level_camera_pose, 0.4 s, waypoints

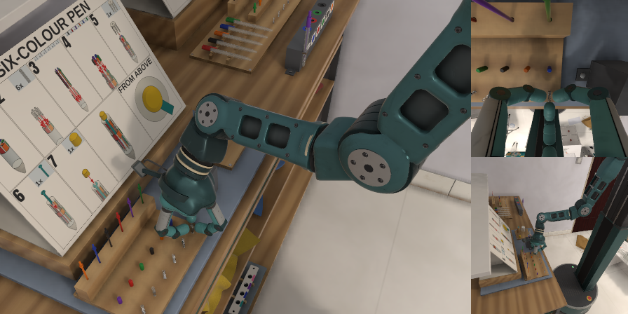R -77 722 507, 0 100 0, 81 0 59, 13, tips 0 -15 137, 13 7 136, -13 7 136. Base. Camera 760, 0 73 69, 100 0 0
R481681377500600500581500559013t500500500i500500500m500500500 B500500500

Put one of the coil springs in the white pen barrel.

R481681377500600500581500559005t500505500i496498500m504498500 B500500501
